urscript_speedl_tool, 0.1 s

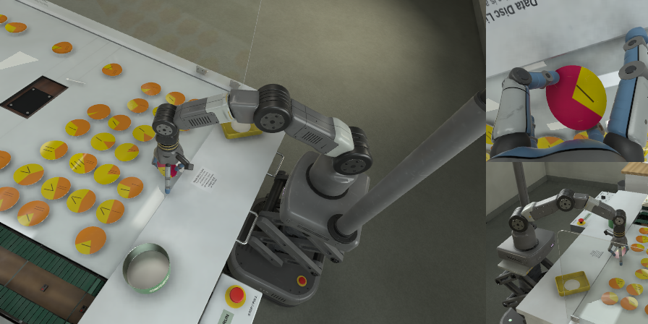R -109 791 505, -2 100 0, -100 -2 -8, 24, tips 0 -22 120, 85 0 117, 0 15 118, -84 0 118. Camera 803, 14 81 57, 99 -17 0

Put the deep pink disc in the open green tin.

speedl(in_tool([-0.001, -0.001, -0.033, 0.00, 0.00, 0.00]), a=5)
rq_move(224)
set_thumb([0.000, 0.010, 0.002])
set_index([0.000, 0.000, 0.000])
set_middle([0.000, -0.012, -0.003])
set_ring([0.000, 0.000, 0.000])
